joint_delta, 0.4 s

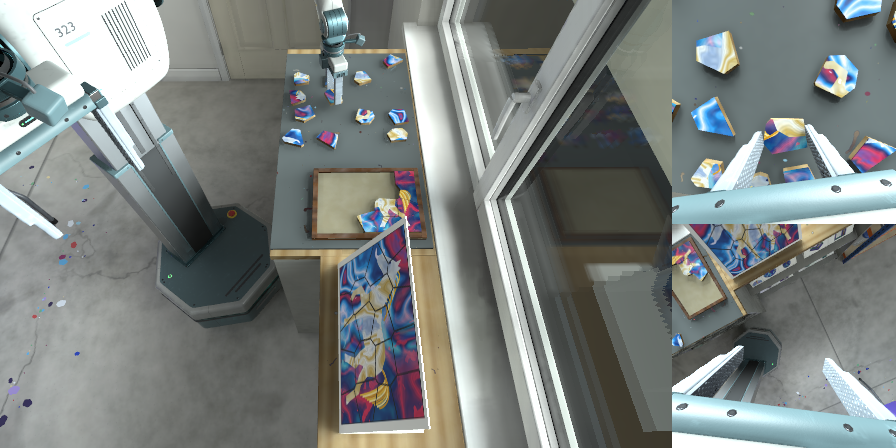R joints 130 50 -99 117 -57 98 -113, 457 -250 562, 0 0 -100, 0 -100 0, 128. L joints 68 94 -117 118 -116 48 89, 279 562 58, 0 0 -100, 82 -57 0, 67. Torso joints 933. Base. Camera 905 -302 1004, -29 40 -87, 81 58 0

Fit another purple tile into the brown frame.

R500501500501500500500500 L563361530480537593274490 B500500500
